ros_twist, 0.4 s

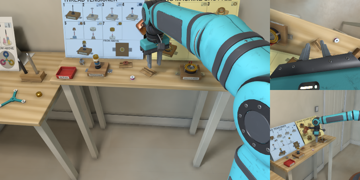R 679 130 77, 0 0 -100, -37 93 0, 35. Camera 6 223 580, 72 0 -70, -5 -100 -5

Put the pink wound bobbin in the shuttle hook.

twist: {linear: {x: -0.006, y: 0.176, z: -0.015}, angular: {x: 0.00, y: 0.01, z: 0.57}}
gripper: {position: 0.035}
